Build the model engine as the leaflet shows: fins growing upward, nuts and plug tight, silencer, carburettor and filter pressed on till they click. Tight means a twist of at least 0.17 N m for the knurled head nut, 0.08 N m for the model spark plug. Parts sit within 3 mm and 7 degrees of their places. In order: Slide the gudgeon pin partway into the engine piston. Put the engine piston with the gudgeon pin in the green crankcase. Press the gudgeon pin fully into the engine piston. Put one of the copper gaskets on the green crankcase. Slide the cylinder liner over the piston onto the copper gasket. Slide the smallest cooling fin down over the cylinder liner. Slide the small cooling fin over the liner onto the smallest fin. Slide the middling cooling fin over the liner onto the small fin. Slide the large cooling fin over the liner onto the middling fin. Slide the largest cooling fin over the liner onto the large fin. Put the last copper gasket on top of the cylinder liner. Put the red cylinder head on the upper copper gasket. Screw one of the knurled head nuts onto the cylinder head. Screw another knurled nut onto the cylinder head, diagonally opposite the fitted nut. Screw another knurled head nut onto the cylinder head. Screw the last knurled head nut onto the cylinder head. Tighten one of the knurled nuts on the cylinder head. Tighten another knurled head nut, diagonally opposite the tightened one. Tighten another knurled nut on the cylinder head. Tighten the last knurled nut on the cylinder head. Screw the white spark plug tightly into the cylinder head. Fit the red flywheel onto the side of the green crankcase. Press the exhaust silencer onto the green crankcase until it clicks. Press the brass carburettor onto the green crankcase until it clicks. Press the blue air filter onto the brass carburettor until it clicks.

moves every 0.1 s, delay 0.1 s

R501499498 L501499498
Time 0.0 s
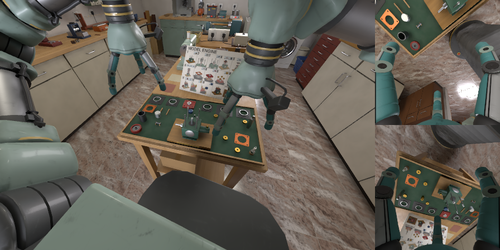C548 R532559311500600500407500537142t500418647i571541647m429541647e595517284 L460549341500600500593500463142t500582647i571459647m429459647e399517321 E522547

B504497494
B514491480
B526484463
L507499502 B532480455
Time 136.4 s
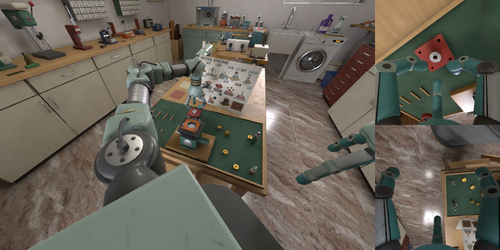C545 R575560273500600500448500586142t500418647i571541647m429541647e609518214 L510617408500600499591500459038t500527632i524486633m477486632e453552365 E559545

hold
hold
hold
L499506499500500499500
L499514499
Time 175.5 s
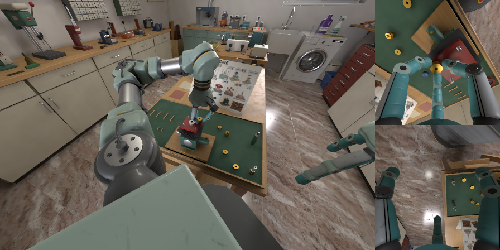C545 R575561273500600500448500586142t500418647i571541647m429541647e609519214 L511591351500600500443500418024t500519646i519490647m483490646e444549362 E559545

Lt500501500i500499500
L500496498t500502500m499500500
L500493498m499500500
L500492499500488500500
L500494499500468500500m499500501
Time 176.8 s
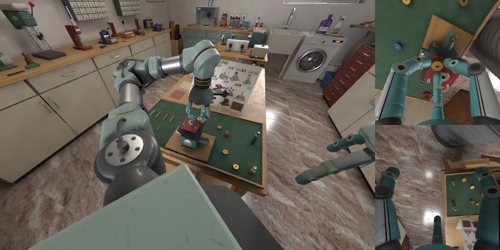C545 R575561273500600500448500586142t500418647i571541647m429541647e609519214 L511589351500600500559500419029t500522646i520489646m481489647e445549363 E559545

L500498499500434500500
L500498499500434500500
L500498499500433500500
L500498499500433500500
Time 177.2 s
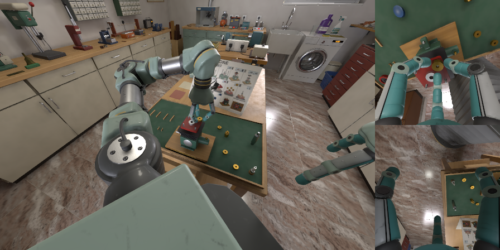C545 R575561273500600500448500586142t500418647i571541647m429541647e609519214 L511589351500600500599500483029t500522646i520489646m481489647e445550363 E559545

L499499499500433500500
L499499499500433501500
L499499499500434500500
L499498499500434500500
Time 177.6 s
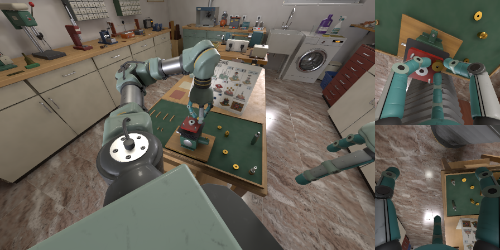C545 R575561273500600500448500586142t500418647i571541647m429541647e609519214 L511589352500600500582500557029t500522646i520489646m481489647e445551363 E559545

L499499498500434500500
L499498498500433500500
L500499498500433500500e502501501
L500498499500433500500
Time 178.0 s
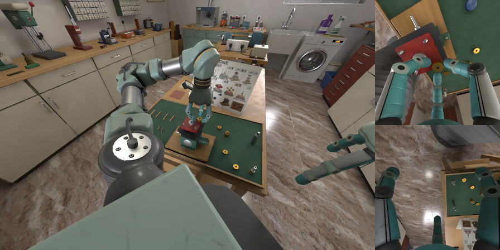C545 R575561273500600500448500586142t500418647i571541647m429541647e609519214 L511589352500600500520500598029t500522646i520489646m481489647e445553363 E559545

L499499499500434500500
L499499499500434500500
L499499498500433500500
L499498498500433500500
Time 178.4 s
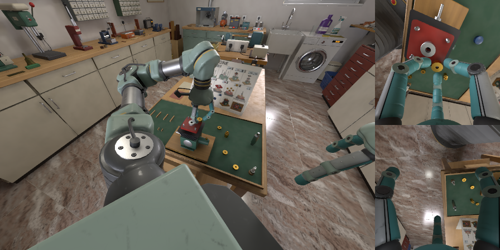C545 R575561273500600500448500586142t500418647i571541647m429541647e609519214 L511590352500600500438500579029t500522646i520489646m481489647e446554363 E559545

L499498498500433500500
L499499498499434500500
L500499498500445500500
L500499498500465500500
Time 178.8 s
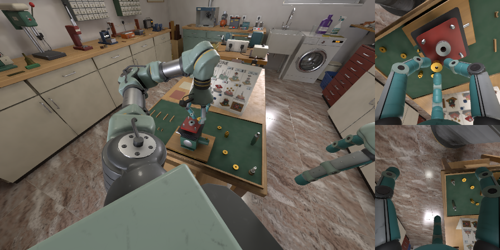C545 R575561273500600500448500586142t500418647i571541647m429541647e609519214 L511590352500600500401500514029t500522646i520489646m481489647e446556363 E559545

hold
hold
hold
hold
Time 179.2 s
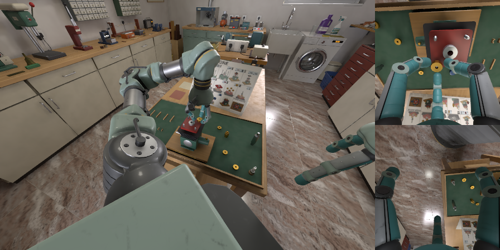C545 R575561273500600500448500586142t500418647i571541647m429541647e609519214 L511590351500600500400500492029t500522646i520489646m481489647e447556363 E559545

L500502499
L500504499t500497501i497501501m504502500
L500504499t500496501i496501501m505503500
Li495502500m505503500
L501504499t500496500i494503499m500501499
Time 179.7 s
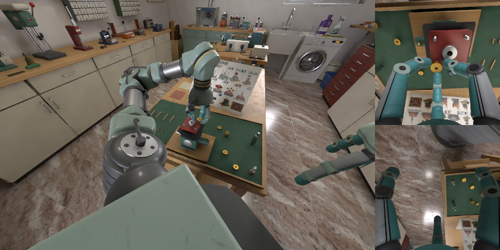C545 R575561274500600500448500586142t500418647i571541647m429541647e609519215 L511590352500600500400500492025t500520646i518490647m483490647e447556364 E559545

Lt500495500i498501499m500501499
hold
Lt500495500
Lt500494499i499501499
Lt500494499
Lt500493499
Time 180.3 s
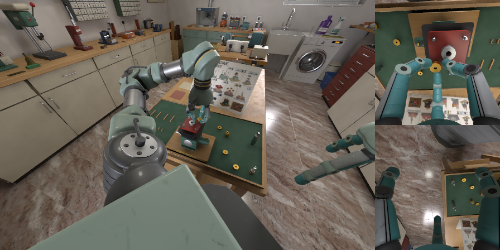C545 R575561274500600500448500586142t500418647i571541647m429541647e610519215 L511590352499600500400499492023t500518647i517489647m482490647e447556364 E559545

hold
Lt500493499
Lt500492499
hold
Lt500491498
Lt500491498
Lt500490498
Lt500496498i498501499m503501499
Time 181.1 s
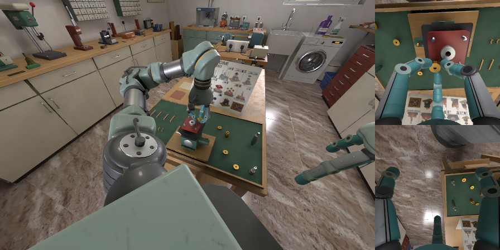C545 R575561274500600500448500586142t500418647i571541647m429541647e610519215 L511591352499600500400499492019t500513648i517490647m482490647e448556364 E559545

Lt500491495i493504497m508504497
Lt500487492i488506494m512506494
L501499499500504499500t500485492i486508493m514508493
L501499499500523499500
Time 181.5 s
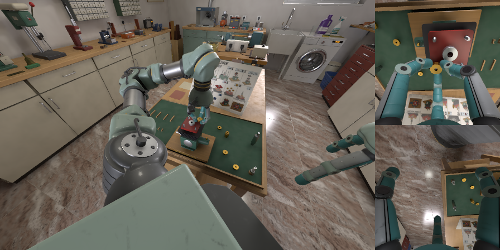C545 R575561273500600500448500586142t500418647i571541647m429541647e610519214 L511592352500600500400500492018t500513647i516491646m483491646e447557363 E559545

L502498499500546500500
L502498499500563500500m514506493
L502498499500571500500
L501499498500572499500
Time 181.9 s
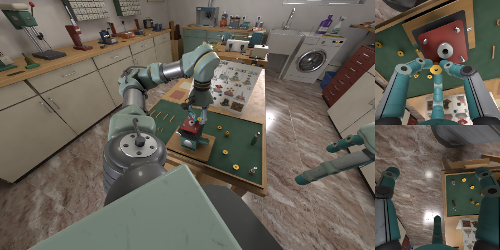C545 R575561273500600500448500586142t500418647i571541647m429541647e610519214 L511592352500600500405500531017t500513647i516491646m483492646e446556363 E559545

L501499498500573499500
L501498497500573499500
L501498497500573500500i489509494
L501499496500573500500
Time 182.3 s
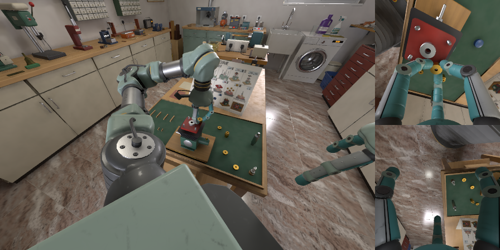C545 R575561273500600500448500586142t500418647i571541647m429541647e609519214 L511592352500600500458500591017t500513647i516491646m483492646e445554363 E559545

L500499496500572500500
L500499496500573500500
L499498496500573500500
L498498496500573500500
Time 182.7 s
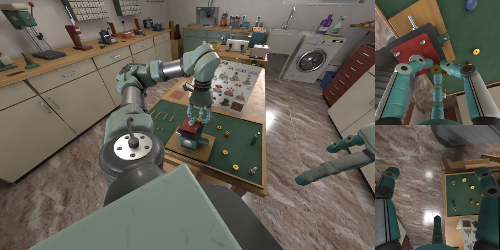C545 R575561273500600500448500586142t500418647i571541647m429541647e609519214 L512592352500600500548500588017t500514647i516492646m483492646e445553363 E559545

L498499496500572500500
L498499496500572500500
L497499497500572500500
L497499497500573501500
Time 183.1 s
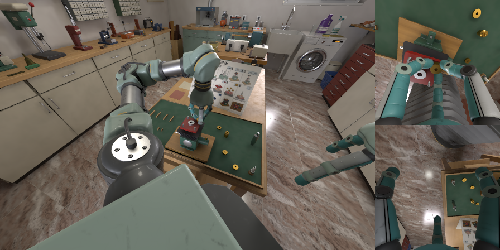C545 R575561273500600500448500586142t500418647i571541647m429541647e609519214 L512592352501600500594499534017t500514647i516492646m483492646e445552363 E559545

L497499498500573501500
L497499498500573501500m513507494
L497499499500572500500
L497499499500572500500
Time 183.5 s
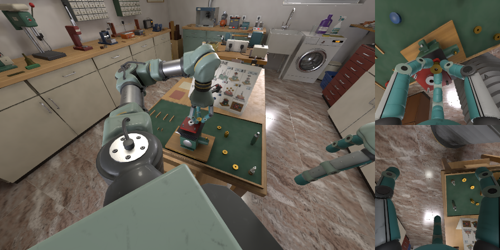C545 R575561273500600500448500586142t500418647i571541647m429541647e609519215 L512592351500600500588500453017t500514648i516492646m484492646e445551363 E559545

L497499499500572500500
L497499500500572500500
L498499500500572500500
L498499500501572500500
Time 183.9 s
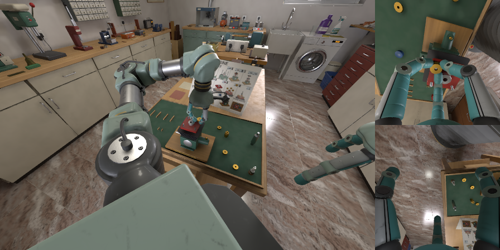C545 R575561274500600500448500586142t500418647i571541647m429541647e609519215 L511592351500600500525500403017t500514648i517492646m484493646e444551363 E559545

L499499501501569500500t500488495i490505495m509504496
L499499501501550500500t500496499i496502499m503501499
Lt500501500i501500500m499500500
L500499500500510500500t500502500i502499500m498499500
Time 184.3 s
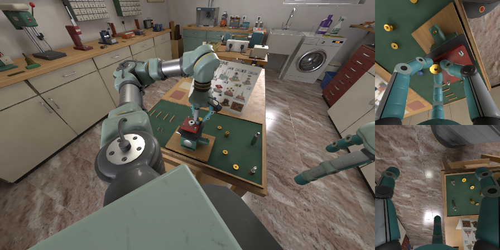C545 R575561274500600500448500586142t500418647i571541647m429541647e609519215 L511592351500600500451500413018t500514648i517492647m484492646e444550363 E559545

Lt500503499i503499499m497499499
Lt500503499i504498500m497498500
Lt500508498i503497500m497497500
Lt500506499i500499500m500498500
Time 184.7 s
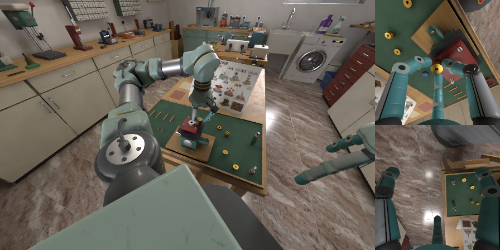C545 R575561274500600500448500586142t500418647i571541647m429541647e609519214 L511592351500600500443500418025t500518648i520490646m481491646e444550362 E559545

Lt500503499i498500500m501499500
Lt500499500i498500500
hold
L499495499
L499492498
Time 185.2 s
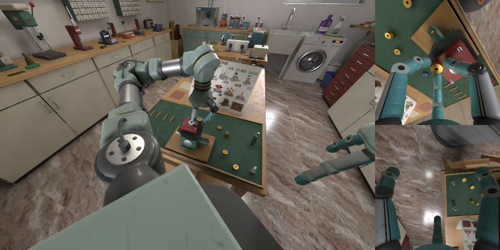C545 R575561273500600500448500586142t500418647i571541647m429541647e609519214 L511592351500600500443500418029t500523646i520489646m481489646e444550362 E559545

L500492498
L500495498
hold
hold
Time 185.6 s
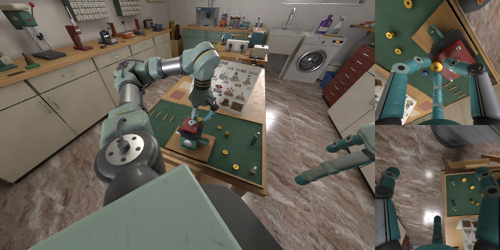C545 R575561273500600500448500586142t500418647i571541647m429541647e609519214 L511590351500600500443500418028t500522646i520489646m481489646e444550363 E559545

L500493499
L499487499
L500483499
L500483498
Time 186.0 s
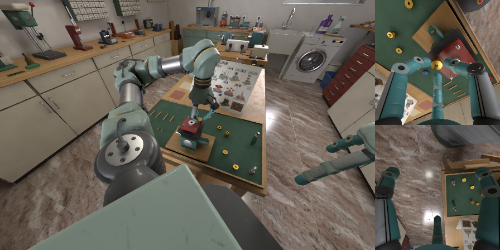C545 R575561273500600500448500586142t500418647i571541647m429541647e609519214 L511588351500600500443500418028t500522646i520489646m481489646e445549363 E559545

L500488498
hold
hold
hold
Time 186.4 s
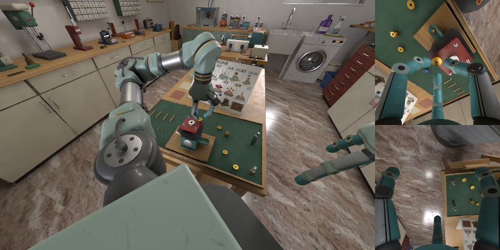C545 R575561273500600500448500586142t500418647i571541647m429541647e609519214 L511585351500600500443500418028t500522646i520489646m481489646e446548363 E559545

B500499501
B503493508
B508482522
B514469539
B520457553
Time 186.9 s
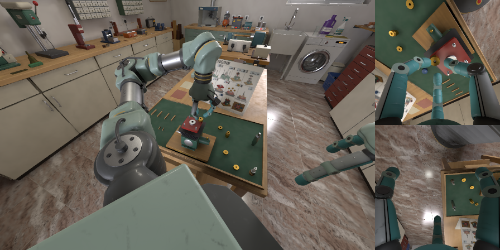C545 R575561273500600500448500586142t500418647i571541647m429541647e611519213 L512585351500600499443500418028t500522646i520489646m481489646e448548362 E559545

B525448564
B528442572
B529440575
B528442573
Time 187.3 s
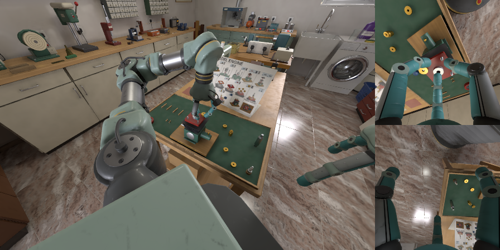C545 R576561273500600500448500586142t500418647i571541647m429541647e612519216 L512584351500600500443500418028t500522646i520489646m481489646e446548360 E559545

B526447567
B522454558
B517464545
B510477528
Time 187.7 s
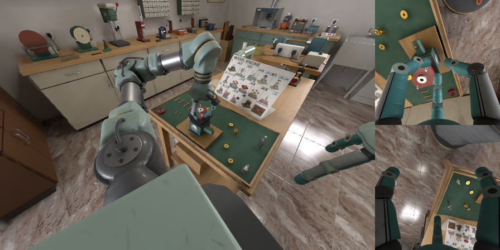C545 R575561274500600500448500586142t500418647i571541647m429541647e608519215 L511585352500600500443500418028t500522646i520489646m481489646e445548364 E559545

B504490512
hold
hold
hold
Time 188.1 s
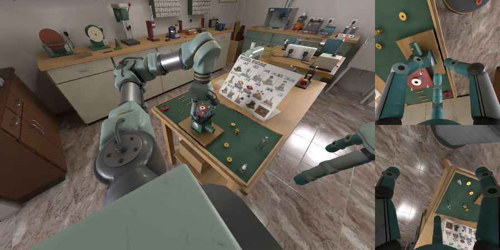C545 R574561274500600500448500586142t500418647i571541647m429541647e608519215 L510585351500600500443500418028t500522646i520489646m481489646e444548363 E559545

hold
hold
hold
hold
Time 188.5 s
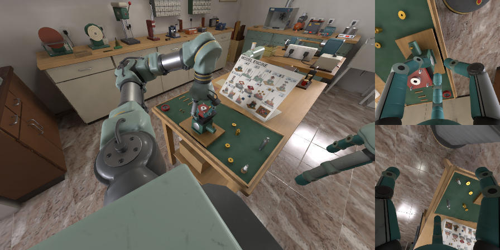C545 R575561273500600500448500586142t500418647i571541647m429541647e609519214 L511585351500600500443500418028t500522646i520489646m481489646e446548363 E559545

hold
R499499499 L503502496500491500500t500505500i504498500m496497500
L509506491500480500500
L515512486500467500500i503498500
